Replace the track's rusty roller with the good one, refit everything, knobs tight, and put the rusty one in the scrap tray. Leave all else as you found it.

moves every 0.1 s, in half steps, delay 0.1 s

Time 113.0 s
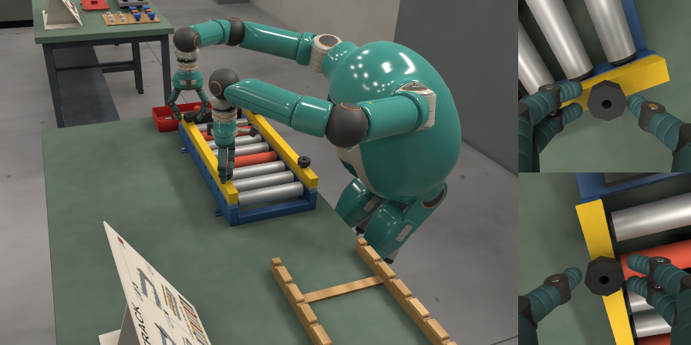C530 R455667619500600500592500538041t500470646i512528646m488528646e485622686 L487667534500600500515500401041t500530646i512472646m488471647e552617500

R500502500500436500500 L500500500500436500500
R500502500502478499500 L500502500500478500500
hold
hold
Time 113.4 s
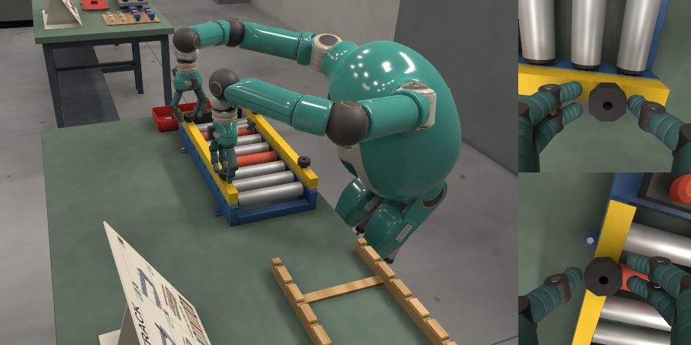C530 R455667619500600500577500563041t500470646i512528646m488528646e485623685 L486667534500600500543500410041t500530646i512472646m488471647e553616500

Rt500505500i500497501m500497501 L500500500500502500500t500496500i500503501m500505500
R500502500500502500500t500512500i500489501m500489501 Lt500488500i500511501m500513500
R500500500500504500500t500512500i500489500m500488500 L500500500500504500500t500488500i500512500m500513500
R500500500500504500500t500505500i500495500m500495500 L500500500500506500500t500499499i500502499m500501499
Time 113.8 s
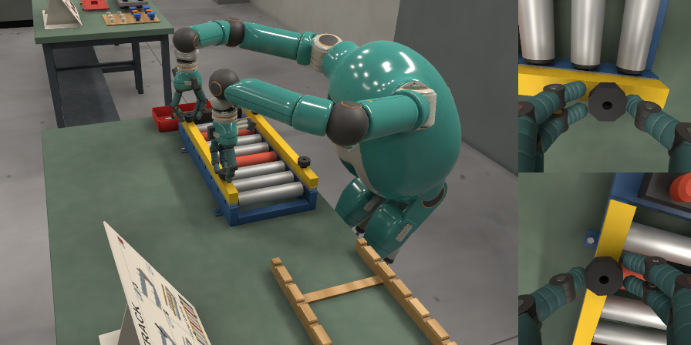C530 R455667619500600500578500563029t500476646i512523647m488523647e485622685 L487667534500600500542500409030t500525646i512477647m488479647e553616500

R501500502500508500500t500508496i500496497m500496497 L499500503500508500500t500492496i500504497m500503497
R501502502500518500500t500520490i500487494m500487494 L499500503500516500500t500479491i500513494m500512494
R500502500500552500500t500531484i500479491m500479491e502496503 L499500503500552500500t500469485i500521491m500521491
R501498502500590500500 L499498503500590500500i500520492
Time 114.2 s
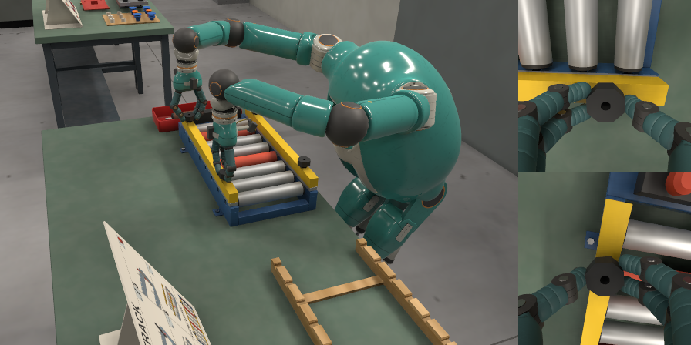C530 R454667618500600500585500553025t500478645i512521646m488520646e485623685 L487668533500600500530500405026t500523645i512480645m488481645e553617500

R503498501500608500500t500530485i500478491m500478491 L499498503502608499500t500470486i500521492m500521492
R503498501500612500500e502494503 L499498503503612501500
R503498501500612500500 L499496503501612502500
R503498501500612500500 L499496503501614502500i500522492
